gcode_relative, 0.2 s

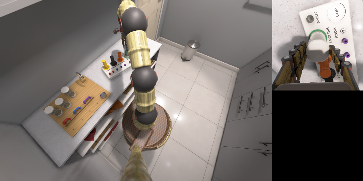R 536 -479 159, 1 0 -100, -85 52 0, 56. Base. Camera 10 135 795, 25 -37 -89, -83 -55 0

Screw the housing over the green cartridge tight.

G91 G1 X0.2 Y0.0 Z0.7 A0.1 B-0.4 C-23.1 S50.1
